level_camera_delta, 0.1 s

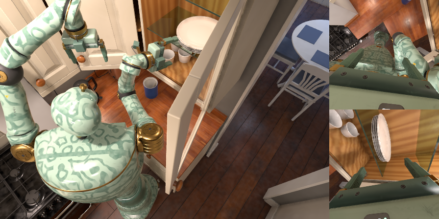R 31 625 651, 75 27 61, 19 -96 19, 110. L -288 576 562, 0 100 0, 100 0 7, 110. Camera 1503, 0 86 50, 100 0 0

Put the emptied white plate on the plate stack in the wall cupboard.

done
